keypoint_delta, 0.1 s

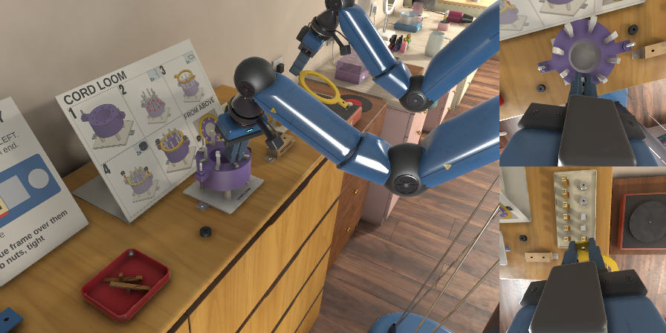R 144 480 1175, -41 90 18, 40 0 92, 23. L -27 521 783, -18 93 31, 84 -2 55, 7. Camera 1676, 1 58 82, 100 -2 0

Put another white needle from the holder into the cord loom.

R497501501507501512496501487 L497504505492500498504500506
